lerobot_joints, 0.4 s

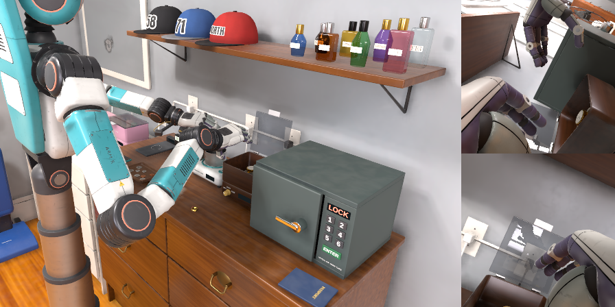R joints -9 40 -1 129 -164 39 -138, 486 -243 226, 56 27 -78, 82 -10 56, 75, tips 15 2 122, 21 92 122, 4 92 123, -12 93 120, -28 92 103. L joints 58 34 -83 98 -153 7 -169, 534 -86 191, 52 -45 -72, -9 81 -57, 32, tips 15 -24 122, 21 -71 123, 4 -71 123, -13 -72 119, -27 -73 108. Torso joints 539. Camera -318 -1053 687, 65 66 -39, 72 -69 3
{"right_j1.pos": -9.5, "right_j2.pos": 39.7, "right_j3.pos": -1.1, "right_j4.pos": 128.7, "right_j5.pos": -164.0, "right_j6.pos": 39.2, "right_j7.pos": -138.1, "right_grip.pos": 80, "right_thumb_x.pos": 14.8, "right_thumb_y.pos": 2.5, "right_thumb_z.pos": 122.2, "right_index_x.pos": 21.3, "right_index_y.pos": 92.0, "right_index_z.pos": 122.0, "right_middle_x.pos": 4.0, "right_middle_y.pos": 92.2, "right_middle_z.pos": 123.1, "right_ring_x.pos": -12.3, "right_ring_y.pos": 92.9, "right_ring_z.pos": 119.6, "right_little_x.pos": -27.9, "right_little_y.pos": 92.5, "right_little_z.pos": 103.0, "left_j1.pos": 57.6, "left_j2.pos": 33.7, "left_j3.pos": -83.2, "left_j4.pos": 98.0, "left_j5.pos": -152.7, "left_j6.pos": 6.8, "left_j7.pos": -168.9, "left_grip.pos": 35, "left_thumb_x.pos": 14.9, "left_thumb_y.pos": -23.8, "left_thumb_z.pos": 122.0, "left_index_x.pos": 21.1, "left_index_y.pos": -71.2, "left_index_z.pos": 122.8, "left_middle_x.pos": 3.9, "left_middle_y.pos": -71.1, "left_middle_z.pos": 122.9, "left_ring_x.pos": -12.8, "left_ring_y.pos": -72.2, "left_ring_z.pos": 119.4, "left_little_x.pos": -27.4, "left_little_y.pos": -73.4, "left_little_z.pos": 107.6, "t1.pos": 539.1}

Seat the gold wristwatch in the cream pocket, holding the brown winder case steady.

{"right_j1.pos": -11.0, "right_j2.pos": 38.1, "right_j3.pos": 0.4, "right_j4.pos": 129.1, "right_j5.pos": -163.6, "right_j6.pos": 37.7, "right_j7.pos": -139.9, "right_grip.pos": 80, "right_thumb_x.pos": 14.9, "right_thumb_y.pos": 2.6, "right_thumb_z.pos": 122.2, "right_index_x.pos": 21.2, "right_index_y.pos": 92.3, "right_index_z.pos": 122.0, "right_middle_x.pos": 4.1, "right_middle_y.pos": 92.3, "right_middle_z.pos": 123.1, "right_ring_x.pos": -12.3, "right_ring_y.pos": 93.0, "right_ring_z.pos": 119.6, "right_little_x.pos": -27.8, "right_little_y.pos": 92.8, "right_little_z.pos": 103.3, "left_j1.pos": 57.8, "left_j2.pos": 33.6, "left_j3.pos": -83.5, "left_j4.pos": 97.9, "left_j5.pos": -152.5, "left_j6.pos": 6.8, "left_j7.pos": -168.8, "left_grip.pos": 35, "left_thumb_x.pos": 15.2, "left_thumb_y.pos": -24.4, "left_thumb_z.pos": 121.6, "left_index_x.pos": 20.9, "left_index_y.pos": -71.5, "left_index_z.pos": 123.1, "left_middle_x.pos": 3.8, "left_middle_y.pos": -70.8, "left_middle_z.pos": 122.8, "left_ring_x.pos": -12.8, "left_ring_y.pos": -72.0, "left_ring_z.pos": 119.4, "left_little_x.pos": -27.4, "left_little_y.pos": -73.6, "left_little_z.pos": 107.6, "t1.pos": 538.6}
